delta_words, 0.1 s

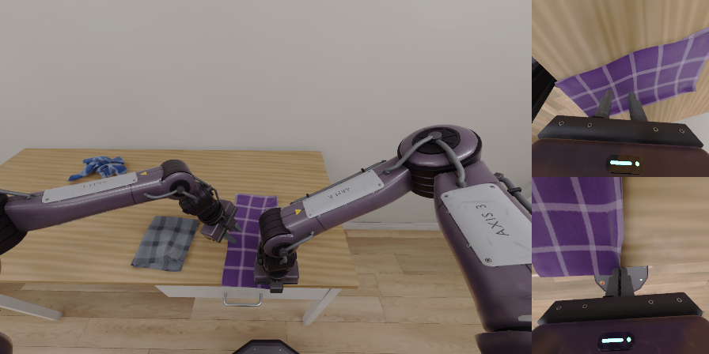R 27 635 188, 0 100 0, 100 0 0, 3. L -98 582 318, 35 94 4, 38 -18 91, 28. Base. Head 0 45. Camera 1477, 0 71 70, 100 0 0

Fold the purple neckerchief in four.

R right 0 open 1 L left 9 down 6 near 20 tipnear 3 ccw 6 tipright 3 B500500500 E500500
